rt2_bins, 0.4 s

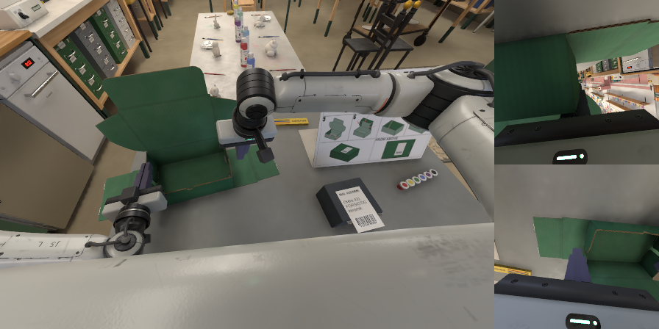R 442 -12 102, 25 12 -96, -15 99 8, 0. L 439 283 74, 95 19 -26, -20 98 0, 2. Base. Head -5 57. Camera 138 -7 514, 54 -5 -84, -9 -100 0

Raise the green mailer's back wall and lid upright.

0 163 79 114 157 76 118 254 128 128 128 128 128 128 255 128 128 128 128 128
